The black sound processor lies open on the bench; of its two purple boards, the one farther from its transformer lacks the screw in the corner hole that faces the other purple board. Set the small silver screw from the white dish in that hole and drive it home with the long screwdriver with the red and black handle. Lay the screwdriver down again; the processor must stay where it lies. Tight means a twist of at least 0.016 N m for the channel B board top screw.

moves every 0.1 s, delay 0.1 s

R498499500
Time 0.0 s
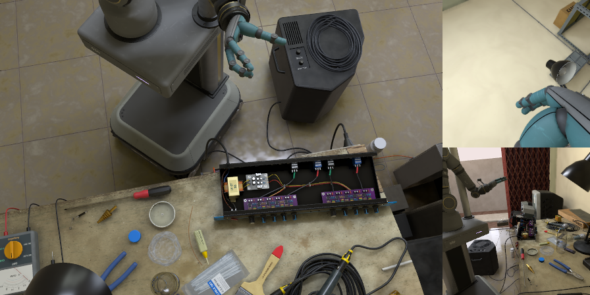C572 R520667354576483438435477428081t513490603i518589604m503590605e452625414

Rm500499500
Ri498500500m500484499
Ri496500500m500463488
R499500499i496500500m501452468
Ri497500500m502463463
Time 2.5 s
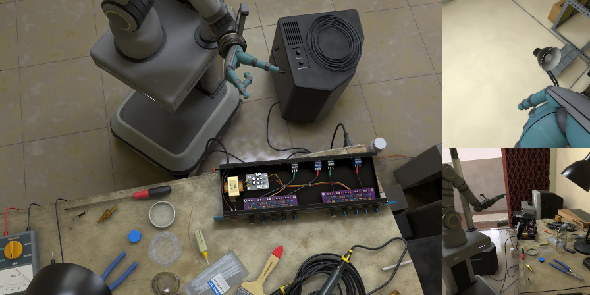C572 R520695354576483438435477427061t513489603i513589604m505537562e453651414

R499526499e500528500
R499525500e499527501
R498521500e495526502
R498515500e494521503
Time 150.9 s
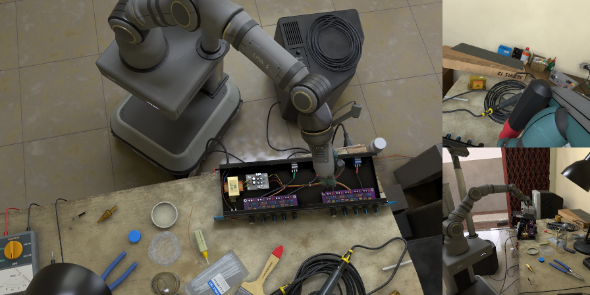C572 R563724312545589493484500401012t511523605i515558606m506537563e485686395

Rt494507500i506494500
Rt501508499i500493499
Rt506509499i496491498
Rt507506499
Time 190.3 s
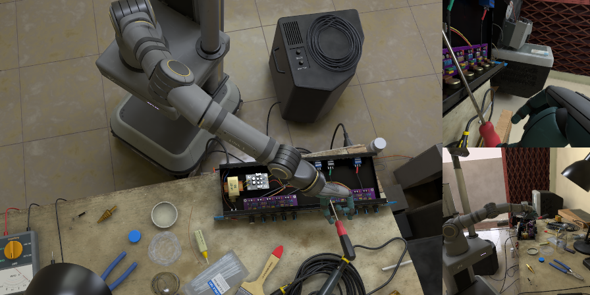C572 R573752292525562425597487521020t513517604i512562606m506537562e471711361

R500503499
R501508496
R502512494
R502514493
R501513493
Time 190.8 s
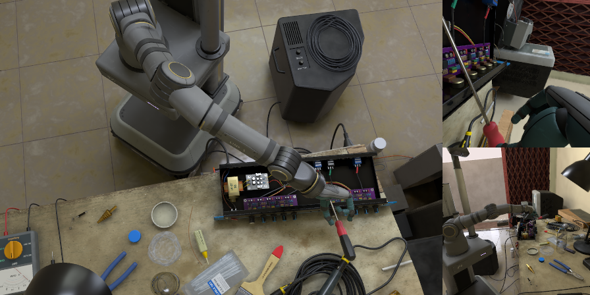C572 R573754291525562425597487521020t513517604i512562606m506537562e472714361

R501512494
R500508496
hold
hold
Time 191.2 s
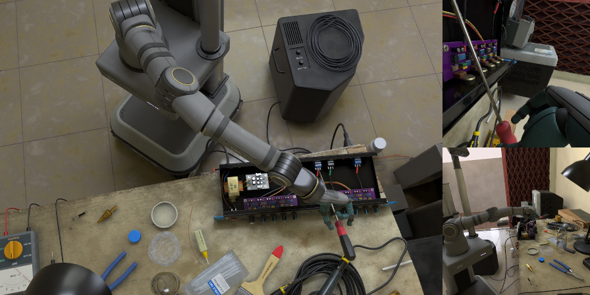C572 R574758289525562425597487521020t513517604i512562606m506537562e474719361

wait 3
R498499500
R498499499
hold
hold
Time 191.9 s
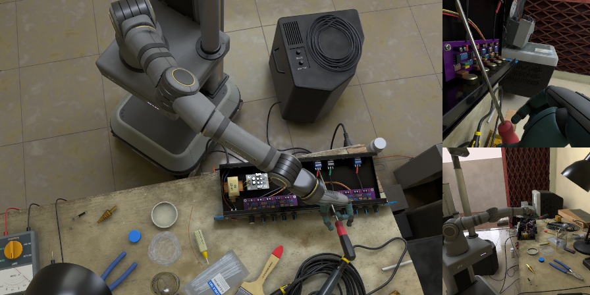C572 R574759288525562425597487521020t513517604i512562606m506537562e474720361

hold
hold
Rt500506500i500493500
hold
Ri500493500
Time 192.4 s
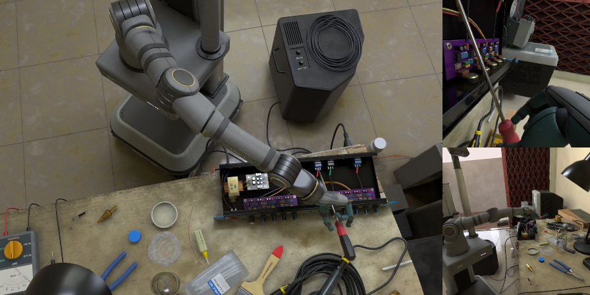C572 R574759288525562425597487521016t513519605i512559606m506537562e474720361

Rt500504500i501493500
Rt500504500i501493500
Rt500504500i501493500
Rt500500499i500497499
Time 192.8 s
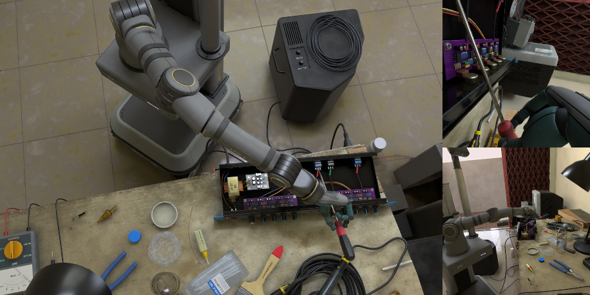C572 R574759288525562425597487521008t513524605i513552606m506537562e474720361

Rt500506498i501492497m499500499
Rt501512496i502486494m500500497
Rt502518495i503483494
Ri503485494m500500497
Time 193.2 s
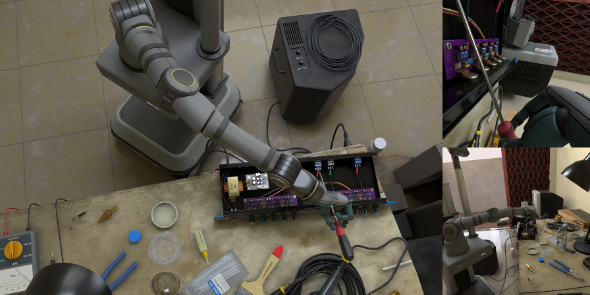C572 R574759288525562425597487521006t513524604i513549605m505537561e474720361

Rm500500497
Rt501516495i502484494
Rm500500497
hold
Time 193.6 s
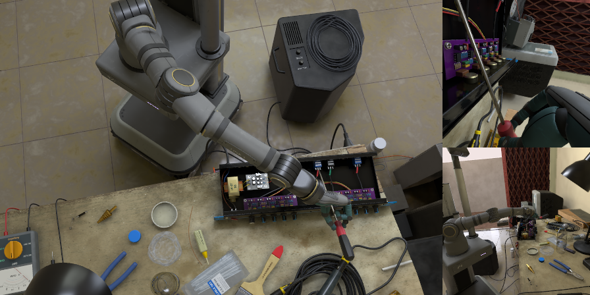C572 R574759288525562425597487521006t513525604i514550606m505537558e474720361

hold
R499498501499500500500m500500498
R499496501498500499500
R499494500497500499500
R499493499496500499500m500501498
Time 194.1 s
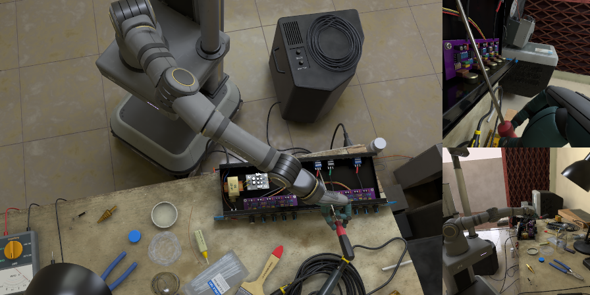C572 R574759288525561425597487521006t513525604i513550606m506537555e474719361

R499491497496500499500
R498489496495500499500
R498487494495501499500
R498485494494502499500
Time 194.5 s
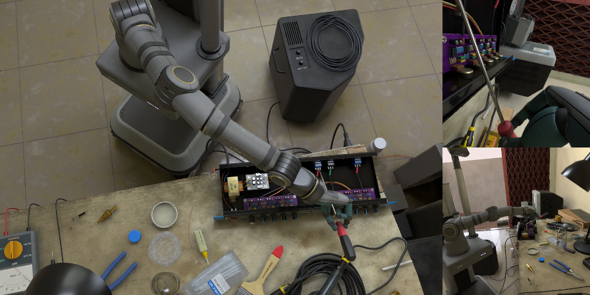C572 R574756287525557422597487522006t513525604i513550606m506538553e473717361

R499483494493502499500
R500482494492502499500
R500480495492501499500
R500479496492501499500
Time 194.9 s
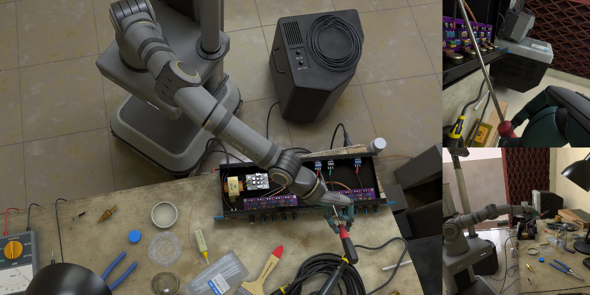C572 R574751285524551418597488521006t513525604i513550606m506538553e475714363

R500479497492501499500
R500479499492501499500
R500482500493501499500
R499485500495500499500
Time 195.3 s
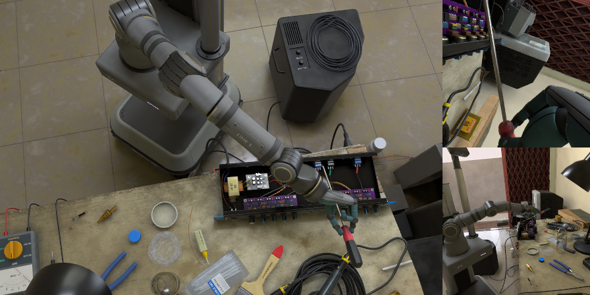C572 R574745284524543413597489521006t513525604i513550606m506538553e478709367

R499490499497500500500
hold
hold
hold
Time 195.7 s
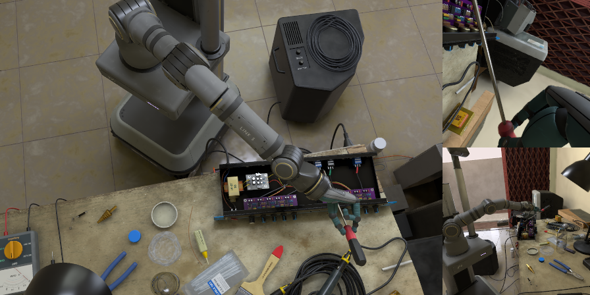C572 R574741284524539411597489522006t513525604i513550606m506538553e480706369

hold
R499494503496499499500
R500487506492498498500
R500476510487497497500
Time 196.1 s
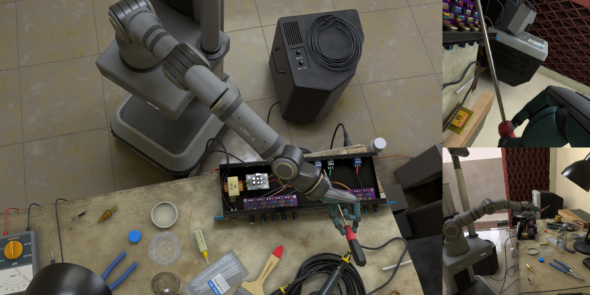C572 R574741284524539411597490522006t513525604i513550606m506538553e480706369

R498467512482497495500
R497464514479496495500
R496464516477496494500
R496468518477496494500
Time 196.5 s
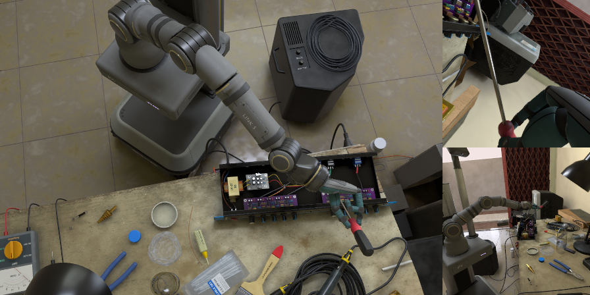C572 R575732288529522407596490528006t513525604i513550606m506538553e484699378

R496472521477496494500
R495476522477496495500
R494481524477496495500
R493486524477496495500
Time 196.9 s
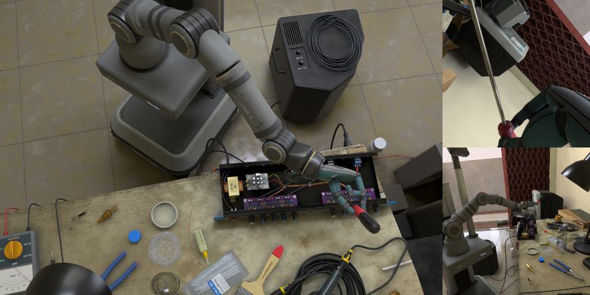C572 R574722294535496406593492535006t513525604i513550606m506538553e485694384

R493490526477495495500
R492495526477495495500
R492500527477495494500
R491504527477495494500
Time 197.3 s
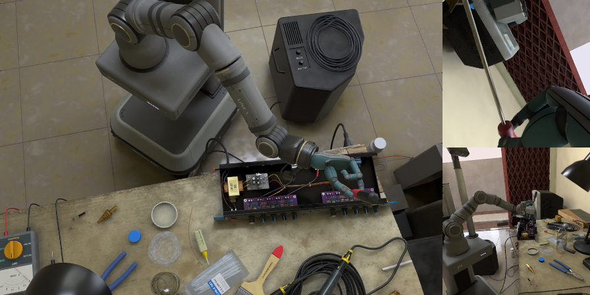C572 R573718301538473411591496540006t513525604i513550606m506538553e486692386

R491507527478495494500
R492508523482496495500
R493507518486497496500
R495504511491498498500
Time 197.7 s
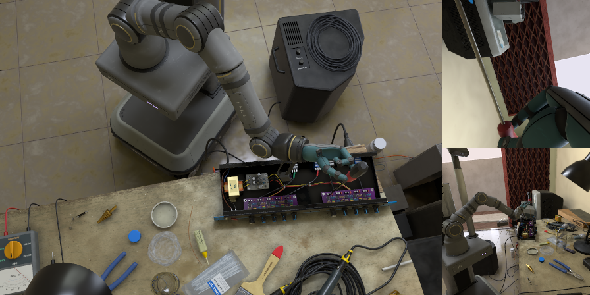C572 R570719311540448425589502546006t513525604i513550606m506538553e488694386

hold
hold
R499500500
hold
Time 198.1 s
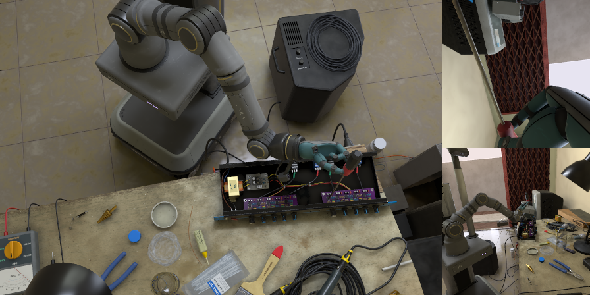C572 R569720314541441430588504548006t513525604i513550606m506538553e489696386

hold
hold
R499499499502500500500
R500500498503500501500
R500500497505500502500
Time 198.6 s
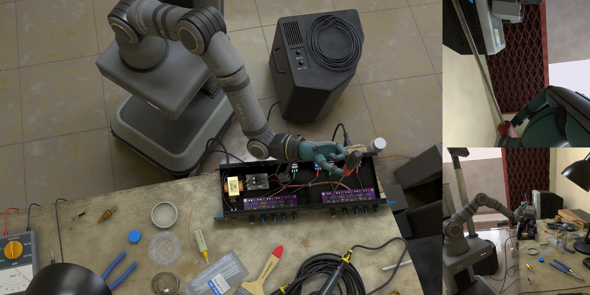C572 R569720314541441430588504548006t513525604i513550606m506538553e489696386

R501502496507500503500
R501503496507500503500
R501505497506501502500
R500506498
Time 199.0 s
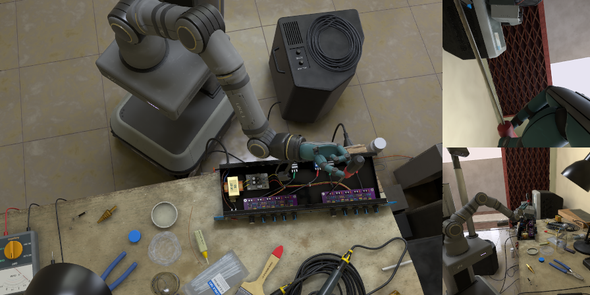C572 R570721313542446427588503548006t513525604i513550606m506538553e488695386

R499507499502500501500
hold
hold
hold
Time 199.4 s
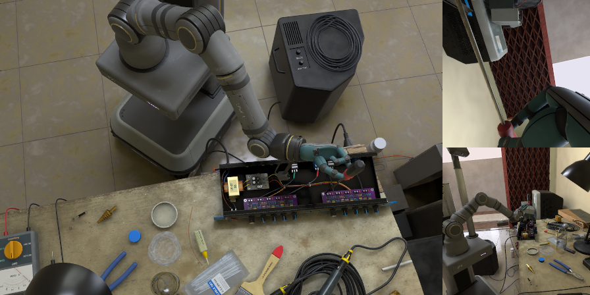C572 R570723313543450424588503548006t513525604i513550606m506538553e488695386

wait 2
R499500500
R499501501
R499502501
R499502501
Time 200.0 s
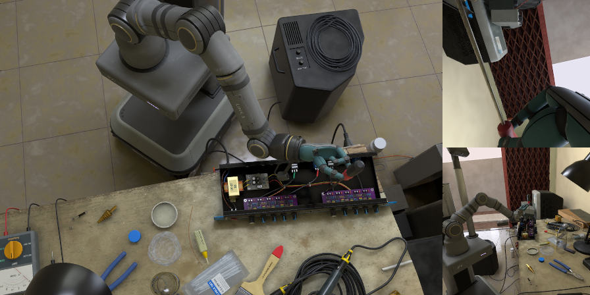C572 R570724313543450425588503548006t513525604i513550606m506538553e488695386

R499502501
hold
R499501500
hold
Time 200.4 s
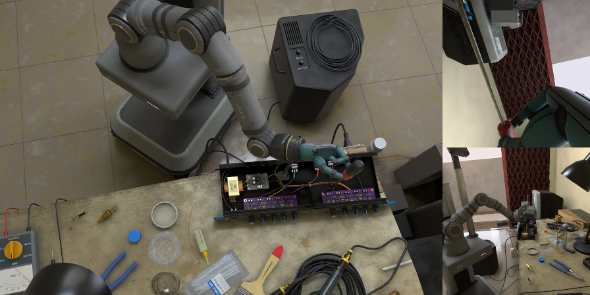C572 R570725313543450425588503548006t513525604i513550606m506538553e488696386

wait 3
R499499500
R499500500
hold
R499501500
hold
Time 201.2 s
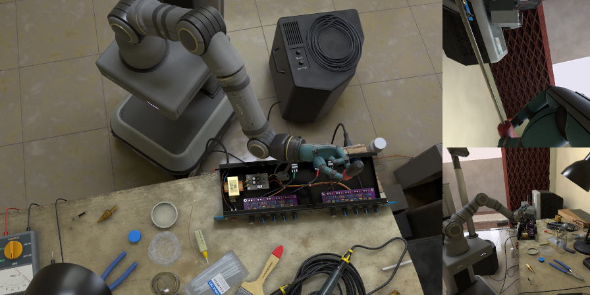C572 R570725313543450425588503548006t513525604i513550606m506538553e489696386

hold
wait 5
R499500500
hold
hold
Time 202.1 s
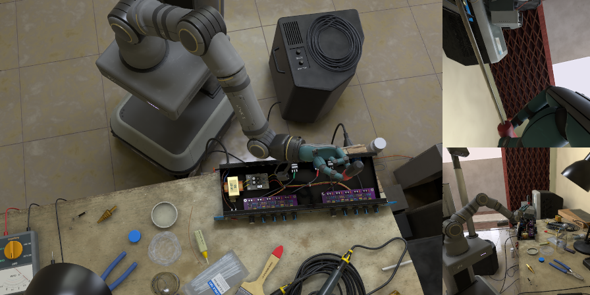C572 R570726313543450425588503548006t513525604i513550606m506538553e489696386

R499500500
hold
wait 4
R499500500500503500500t502513496i502487495
R500500500500507500500t502511497i502488496
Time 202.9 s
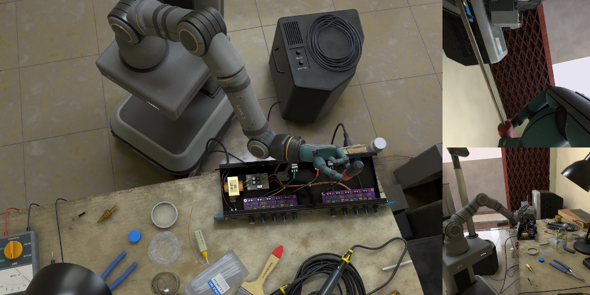C572 R570726313543450425588503548006t513525604i513550606m506538553e489697386

R501500501500511500500t502509497i502490496
R501500501500514500500i502491497
R501500501500515500500t501508498
R501500501501515500500t501508498i501492497
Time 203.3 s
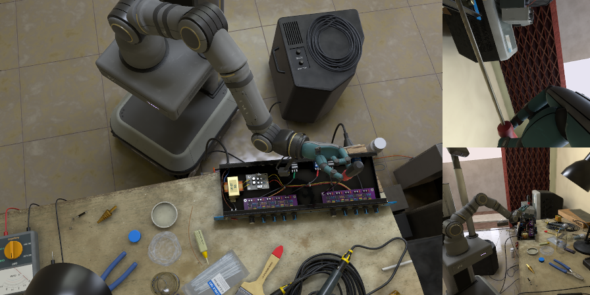C572 R570726313535450421592503539007t513525604i513550606m506538553e490696387

R501500500501516500500t501507498
R501500501500516500500i500493498
R501500500500516500500i501493498
R501500500500515500500
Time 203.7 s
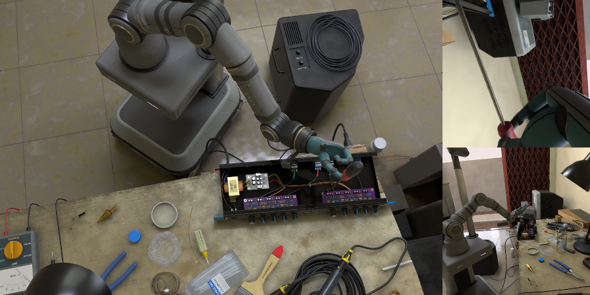C572 R571726313519450415598503520007t513524604i513550606m506538553e491696390

R501500500500514499500
R501500500500514499500m500500501
R501500501500514500500i501493498
R501500500500513500500
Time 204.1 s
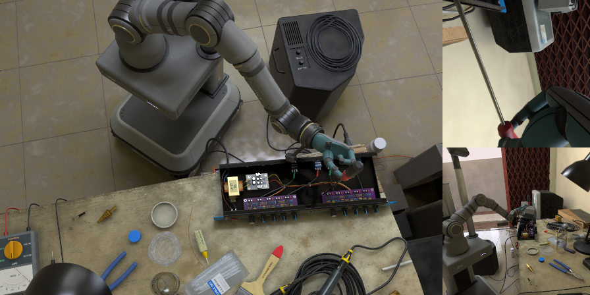C572 R571726313504450413600503504007t513524604i513550606m506538553e493698392

hold
hold
hold
hold
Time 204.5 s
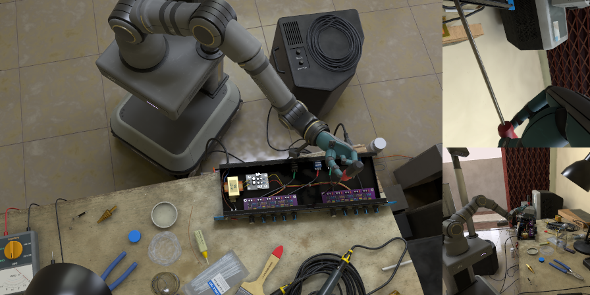C572 R571726313496450413600503494007t513525604i513550606m506538554e495699393

hold
R499499500t503511497i502489496
R499498500t503516495i503484494
R499497500
R499497500m500500499
R498497500500495500500t502516495i502484494
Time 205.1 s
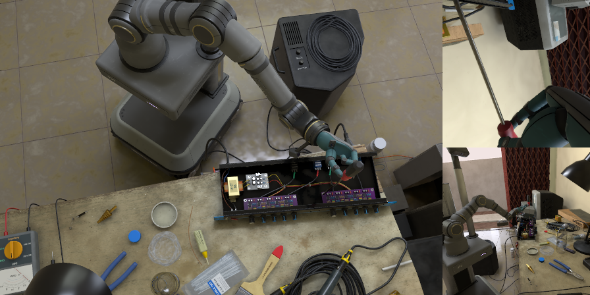C572 R571726313496450413600503494006t513525604i514550606m506538554e495699393

R497498500500490500500
R496497500500484500500
R495498500500480499500
R495499499500477500500
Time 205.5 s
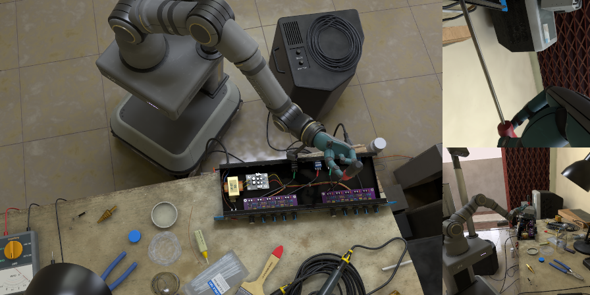C572 R571725313506450414600503506006t514525604i513549606m506538553e493697393

R495499499500475500500e493496491
R495499499500475500500
R495499499500476500500
R495500499501479500500
